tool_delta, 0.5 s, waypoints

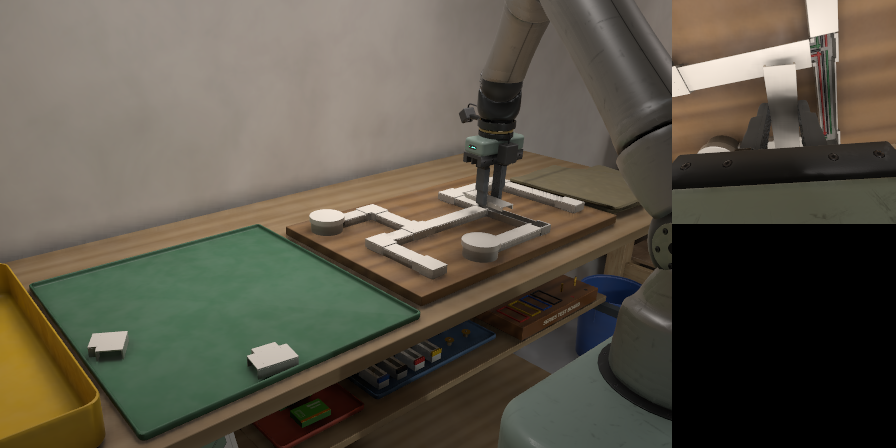R 300 394 1147, 0 100 1, 84 0 54, 29. Camera 477, 0 37 93, 100 -1 0

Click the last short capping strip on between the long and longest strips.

R488556518500500488491
